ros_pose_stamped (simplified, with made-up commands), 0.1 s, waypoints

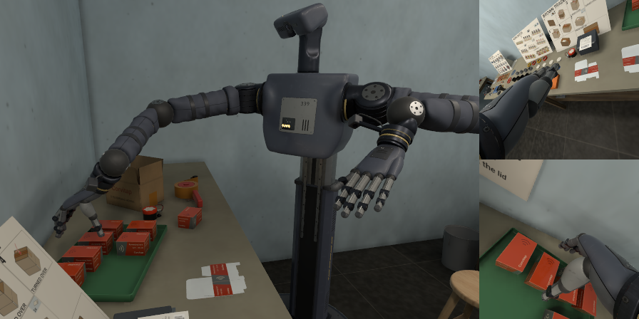R 682 -371 910, 0 -1 -100, 57 -82 1, 96, tips 15 -10 124, 21 101 126, 4 104 125, -13 104 122, -28 103 103. L 440 302 1062, 5 -1 -100, -98 21 -5, 29, tips 56 -104 74, 27 -144 97, 5 -153 102, -17 -145 97, -40 -124 84. Base. Camera 1092 430 1320, -80 -54 -25, -56 83 1
right_pose: {position: {x: 0.6815, y: -0.3714, z: 0.9105}, orientation: {x: 0.954, y: 0.301, z: 0.000, w: 0.005}}
right_gripper: {position: 0.0960}
right_thumb: {thumb_x: 0.0152, thumb_y: -0.0099, thumb_z: 0.1237}
right_index: {index_x: 0.0210, index_y: 0.1013, index_z: 0.1257}
right_middle: {middle_x: 0.0040, middle_y: 0.1038, middle_z: 0.1250}
right_ring: {ring_x: -0.0127, ring_y: 0.1045, ring_z: 0.1216}
right_little: {little_x: -0.0278, little_y: 0.1028, little_z: 0.1031}
left_pose: {position: {x: 0.4402, y: 0.3016, z: 1.0621}, orientation: {x: -0.629, y: 0.777, z: -0.021, w: 0.016}}
left_gripper: {position: 0.0295}
left_thumb: {thumb_x: 0.0556, thumb_y: -0.1040, thumb_z: 0.0743}
left_index: {index_x: 0.0267, index_y: -0.1438, index_z: 0.0969}
left_middle: {middle_x: 0.0046, middle_y: -0.1532, middle_z: 0.1019}
left_ring: {ring_x: -0.0174, ring_y: -0.1450, ring_z: 0.0972}
left_little: {little_x: -0.0401, little_y: -0.1243, little_z: 0.0838}
base: {forward: 0.0000, left: 0.0000, turn_left: 0.000}

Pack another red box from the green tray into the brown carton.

right_pose: {position: {x: 0.6827, y: -0.3709, z: 0.8832}, orientation: {x: 0.954, y: 0.299, z: 0.000, w: 0.006}}
right_thumb: {thumb_x: 0.0152, thumb_y: -0.0102, thumb_z: 0.1242}
right_index: {index_x: 0.0212, index_y: 0.1036, index_z: 0.1248}
right_middle: {middle_x: 0.0041, middle_y: 0.1035, middle_z: 0.1247}
right_ring: {ring_x: -0.0126, ring_y: 0.1036, ring_z: 0.1218}
right_little: {little_x: -0.0276, little_y: 0.1032, little_z: 0.1030}
left_pose: {position: {x: 0.4404, y: 0.3020, z: 1.0619}, orientation: {x: -0.629, y: 0.777, z: -0.022, w: 0.016}}
left_gripper: {position: 0.0305}
left_thumb: {thumb_x: 0.0553, thumb_y: -0.1041, thumb_z: 0.0745}
left_middle: {middle_x: 0.0046, middle_y: -0.1535, middle_z: 0.1014}
left_ring: {ring_x: -0.0174, ring_y: -0.1451, ring_z: 0.0972}
left_little: {little_x: -0.0400, little_y: -0.1239, little_z: 0.0844}
